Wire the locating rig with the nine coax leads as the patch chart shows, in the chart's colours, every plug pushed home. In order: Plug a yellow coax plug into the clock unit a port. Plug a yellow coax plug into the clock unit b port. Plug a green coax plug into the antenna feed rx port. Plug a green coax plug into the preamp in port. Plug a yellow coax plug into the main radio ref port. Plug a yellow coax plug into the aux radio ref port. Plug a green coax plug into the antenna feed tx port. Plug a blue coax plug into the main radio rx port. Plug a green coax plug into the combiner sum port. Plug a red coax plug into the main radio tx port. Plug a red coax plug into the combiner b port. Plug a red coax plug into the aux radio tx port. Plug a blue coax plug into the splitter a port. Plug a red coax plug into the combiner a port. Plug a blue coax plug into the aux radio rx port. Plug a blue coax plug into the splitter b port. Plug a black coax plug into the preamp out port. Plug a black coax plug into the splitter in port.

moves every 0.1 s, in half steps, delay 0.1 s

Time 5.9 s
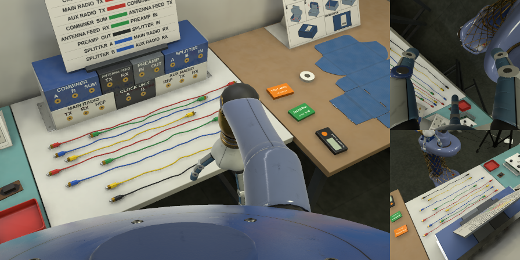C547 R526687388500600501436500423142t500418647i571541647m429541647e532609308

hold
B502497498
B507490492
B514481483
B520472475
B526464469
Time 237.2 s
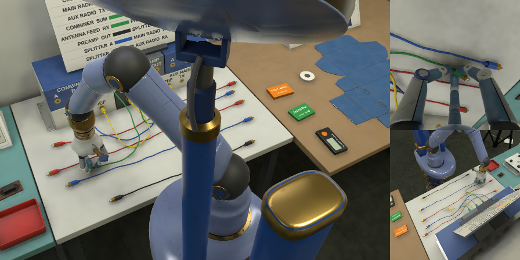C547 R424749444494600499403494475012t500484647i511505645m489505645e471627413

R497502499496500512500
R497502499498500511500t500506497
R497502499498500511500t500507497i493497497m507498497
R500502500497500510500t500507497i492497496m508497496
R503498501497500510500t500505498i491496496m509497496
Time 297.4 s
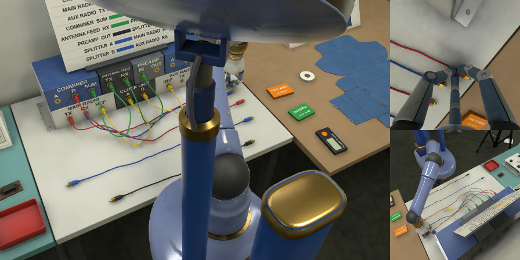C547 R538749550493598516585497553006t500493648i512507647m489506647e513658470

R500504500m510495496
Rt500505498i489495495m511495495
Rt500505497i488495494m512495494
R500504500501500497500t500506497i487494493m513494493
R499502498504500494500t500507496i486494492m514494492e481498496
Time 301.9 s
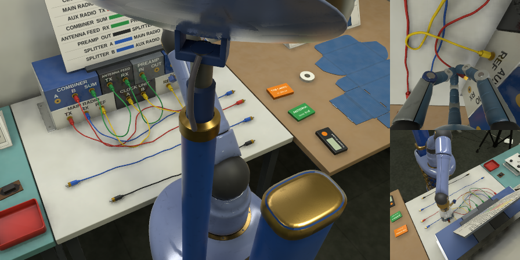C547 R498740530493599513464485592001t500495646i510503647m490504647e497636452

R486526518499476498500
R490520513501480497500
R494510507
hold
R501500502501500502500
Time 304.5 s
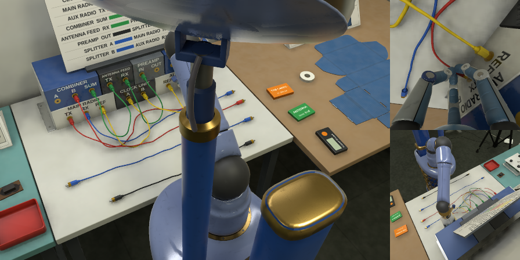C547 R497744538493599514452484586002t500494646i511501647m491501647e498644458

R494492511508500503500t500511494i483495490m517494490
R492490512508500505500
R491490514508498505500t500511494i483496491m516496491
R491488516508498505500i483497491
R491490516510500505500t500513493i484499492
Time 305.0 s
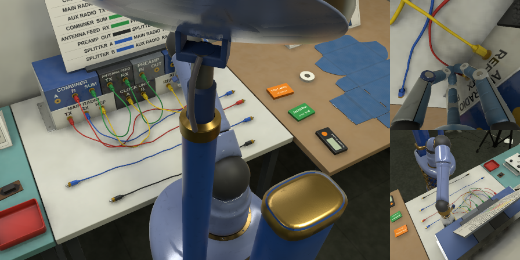C547 R497743539490598518451479585004t500488648i510498646m492498645e500642458

R491492514511500506500i486500493m513499493
R491490514511498506500
R490488513513500506500
R492488512514500508500m508500496
R494488511514500508500i489500495
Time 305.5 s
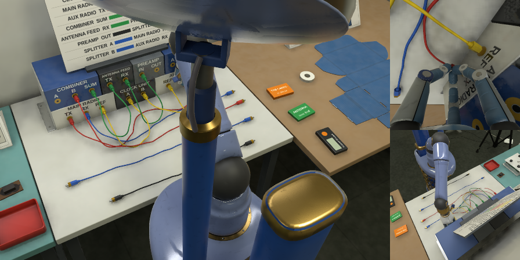C547 R496741540486596525452471583004t500482650i507498644m496498643e501639456

R494486511514500508500
R492486512514500509500
R490486513514500509500
R491490514514500508500
R489492517513500506500
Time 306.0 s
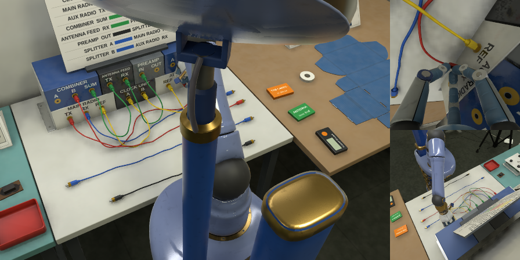C547 R496739540480592534454461580005t500480651i507498644m496498643e506635454

R488494520513500506500i490500495m508499496
R488496520t500517493i494502498m503502499
R487498522508500505500t500518493i496503499m502502500
hold
R488500520i496501498
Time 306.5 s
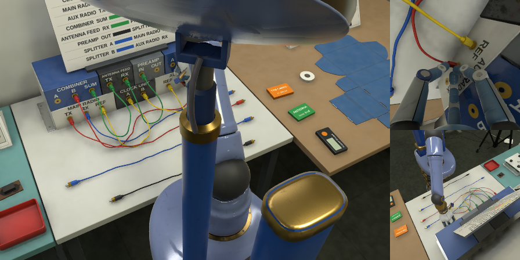C547 R495737542478590538455456578007t500478652i507500645m495500644e509633453

hold
Rm503500498
Ri496500498
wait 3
R496496506t500521492i498501499m501501499
R502488495508502503500t500514493i504504500m495504501
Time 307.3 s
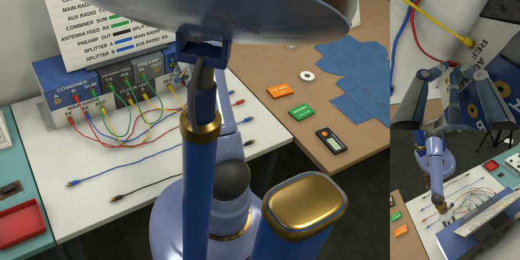C547 R495737542478590538455456578008t500477652i507501644m494501644e508633453

R509476486505508502500t500504495i511508502m488508503
R515468479500514500500t500497497i512508503m487508503
R523474476495524498500t500492500i509506502
R530480478492532497500i504503501
R534486483490536495500m499502500
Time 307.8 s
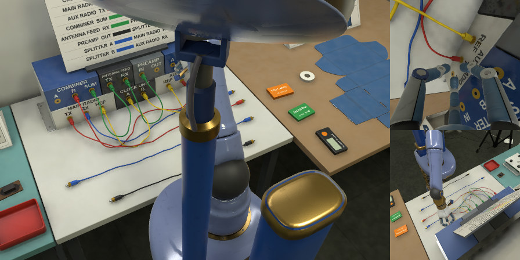C547 R500731537485590540469457585026t500480647i519510647m481509647e506626446

R537488486488538496500i500501500
R541492490488538496500
R543496494489538498500i499500500m501500500
R542498497489538498500
R543500496489536498500
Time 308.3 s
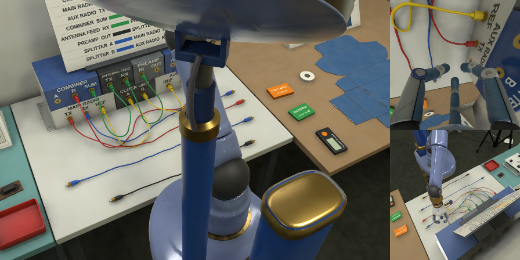C547 R511729534498594534497466594026t500480647i519510647m481511647e500627445

R542500499489536500500e480524514
R545502500489538500500
R543502500490538502500
R542504503491536504500
R544506502489536504500
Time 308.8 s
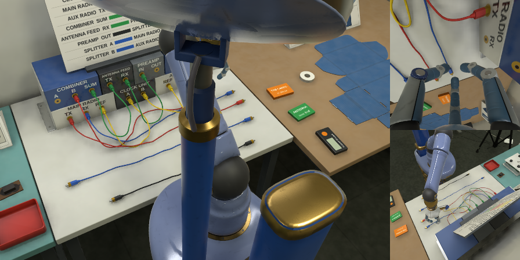C547 R524730534507597522533477592026t500480647i518510647m482510647e496635450

R544508502489536504500
R543508505491536504500
R543510505491536505500
R543514505492538507500
R541516506492538507500
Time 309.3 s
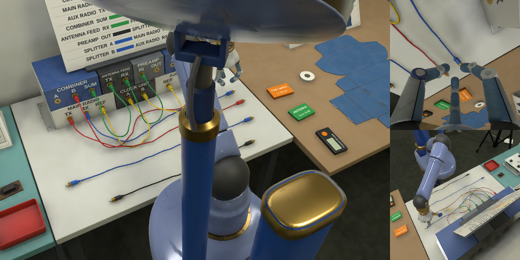C547 R534732534508599510561487578026t500480647i518510647m482510647e500641457

R536518505492534507500
R529522504494530507500
R520518503496524506500
R511512502497516503500
R504506500
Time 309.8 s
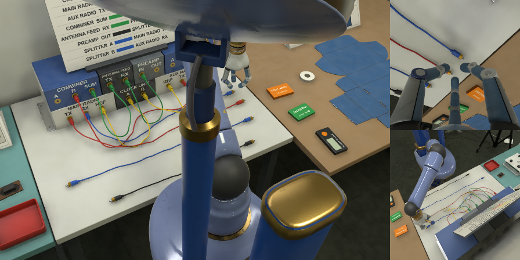C547 R542737535504600502581496559026t500480647i518510647m482510647e506649464

hold
hold
hold
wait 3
R486518503501504502500
R473538508501508502500
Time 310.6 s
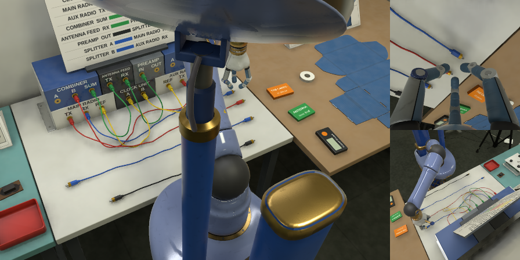C547 R541739535503600502582496557026t500480647i518510647m482510647e507651465

R471544509500508500500
R479538506502508499500
R489530504e488520507
R494522502
R498514501
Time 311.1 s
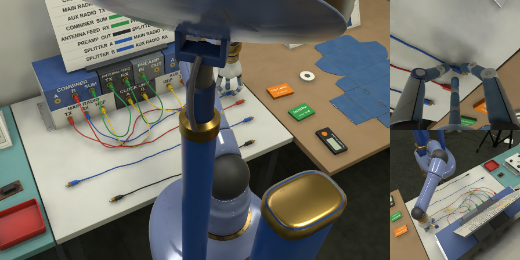C547 R537748537503600502585496552026t500480647i518510647m482510647e504656467

R500508500
R502504499
hold
hold
Rt500504501i495498500m505497500
hold
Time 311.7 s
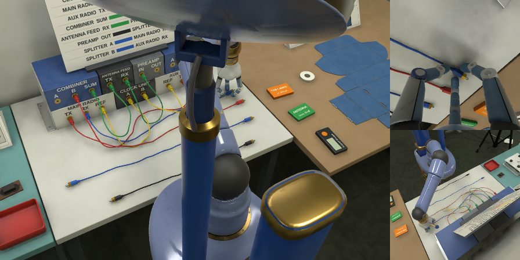C547 R536749537503600503585496552025t500480646i518510647m482510647e504657467

Rt500505500i495497500m505497500
Rt500501499i495497500m505497500
R503504501t500500499i495497500m505497500
Rt500504499i497499499m503499499
Rt500509497i492496495m507496495
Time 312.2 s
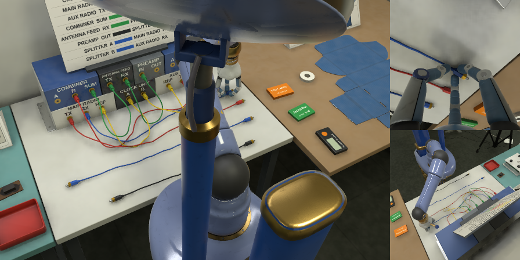C547 R536749537503600503585497552016t500481647i513507648m487507648e504657467

Rt500510497i492496495m508496495
hold
hold
hold
hold
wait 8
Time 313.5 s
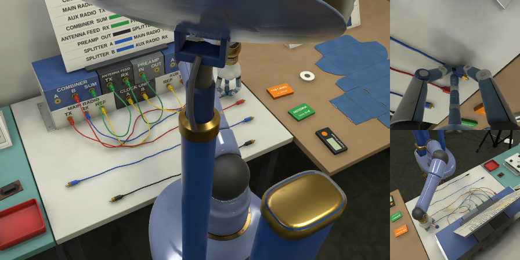C547 R536749537503600502585497552011t500484647i511505646m489505646e504657467

hold
hold
hold
hold
R503506501
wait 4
R503504501502500495500
R503504501503500492500
R502504499505500492500
R503502501505500490500
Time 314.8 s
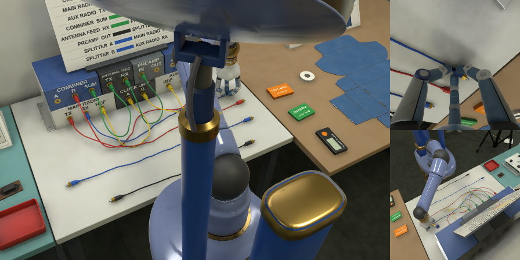C547 R536749537505600504585493552011t500484647i511505646m489505646e502656467

R503502501505500490500
R500502500506500489500i493497497
R500500500507500491500
R500498500505500492500t500506497i492497496m507497496
R500500500505500492500i491496496m509497496
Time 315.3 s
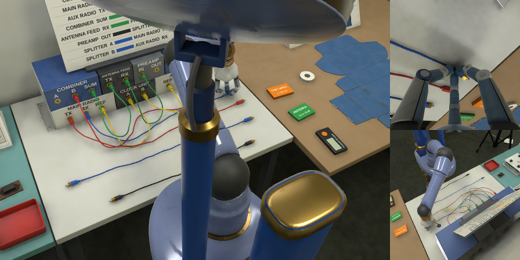C547 R536749537514599509584483552006t500490645i510504646m489504646e496655464

R499498498503500492500t500504498i490496495m510497495
Rt500503498i489496494m511496494
R500498500t500504498i488495493m512496493
R500496500t500505498i487495493m513495493
R500492500t500506497i486494492m514495492
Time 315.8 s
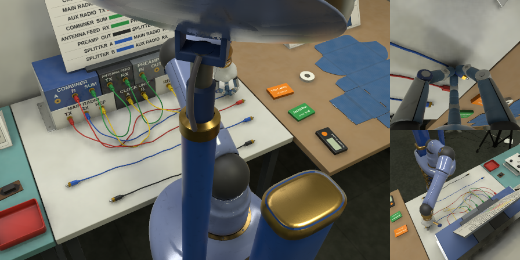C547 R536749537517598511583479551005t500491644i510504646m489503645e494655463

R500488500t500507496i485494491m515494491
R500488500i485493491m516494491
hold
hold
hold
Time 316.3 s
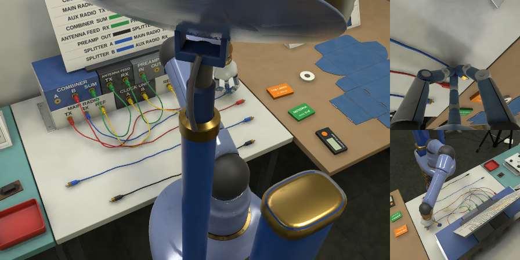C547 R536747537517598511583479551004t500491644i510503646m490503645e494654462

R499484498500498500500
R497468497500492500500
R487458490501480502500
R479460485499468503500
R470466477496462501500
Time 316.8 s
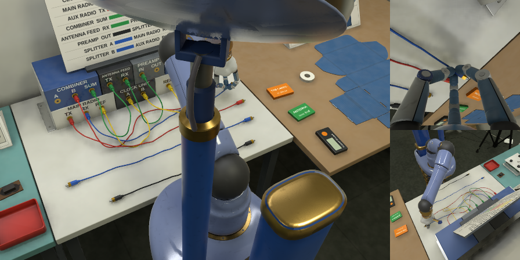C547 R534740535515598513577480560004t500491644i510503646m490503645e494649460

R464474473496462501500
R459478473496462501500
R458480474496462501500
R456482476496462501500e495470472
R456480476494462502500e496472474
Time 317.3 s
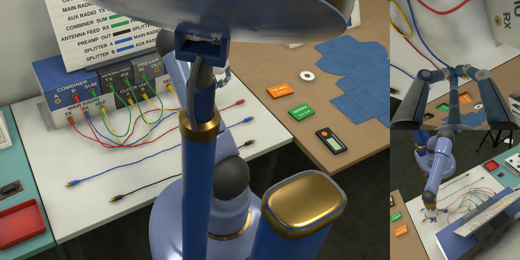C547 R523733528509598516548482586004t500491644i510503646m490503645e493636450

R456480476494462502500e501474474
R455480479496462501500e501474474
R454480481496464501500e502478478
R453480484496462501500e503480480
R453482488496462501500e502486484
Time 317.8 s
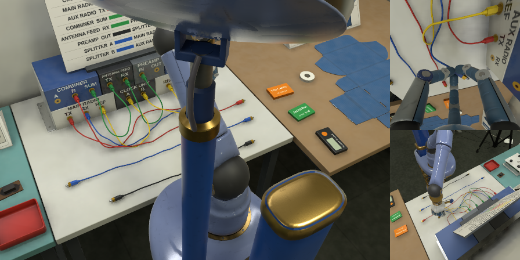C547 R511728523503599515518485597004t500491644i510503646m490503645e493630444

R451480491496462501500e501488487
R451480495496462501500
R451480500496462500500
R452484508496462500500
R453488516496462500500
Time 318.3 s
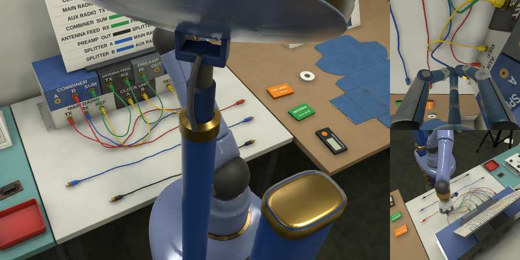C547 R497722521498599511479488597004t500491644i510503646m490503645e493627441

R456494524496464501500
R460496530498464501500
R472500528497470499500
R481502522498480501500
R490502513500490500500
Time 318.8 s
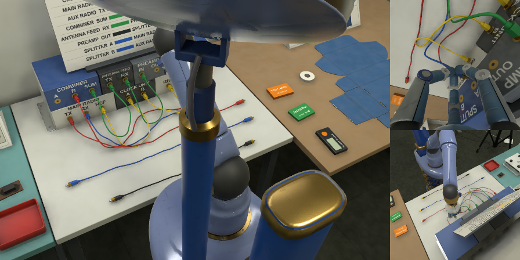C547 R488721527496600508453492588004t500491644i510503646m490503645e493632446

hold
hold
R502500499501500502500
hold
hold
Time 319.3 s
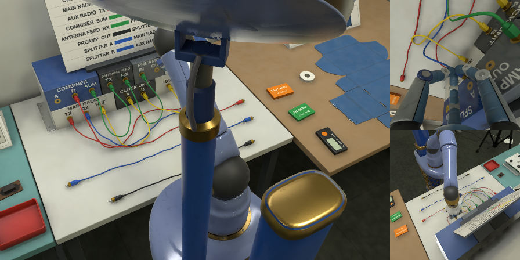C547 R487722528495600508450491586004t500491644i510503646m490503645e493633447

hold
R510498513497500499500
R516498524497500497500
R513502523
R503502514497500499500
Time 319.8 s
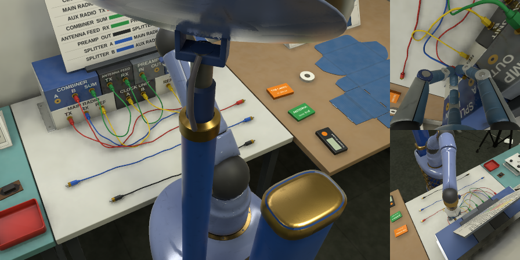C547 R489721532497600506450493586004t500491644i510503646m490503645e494635450

R497500510
R495500508
R496496506503500501500
R498494505
R498492505505500502500
